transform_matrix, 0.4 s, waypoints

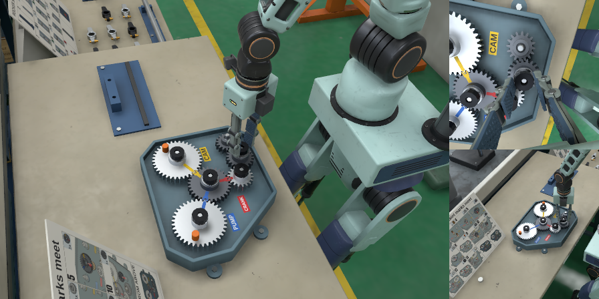R 298 -32 101, 0 -1 -100, -91 -42 0, 34. Base. Camera 605 551 828, -27 -60 -75, -94 34 7
matrix: 0.417 -0.909 -0.002 0.298 -0.909 -0.417 -0.006 -0.032 0.005 0.005 -1.000 0.101; gripper: 0.034
base: 0.000 0.000 0.000

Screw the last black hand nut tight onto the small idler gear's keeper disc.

matrix: 0.417 -0.909 0.000 0.298 -0.909 -0.417 -0.006 -0.032 0.005 0.002 -1.000 0.101; gripper: 0.018
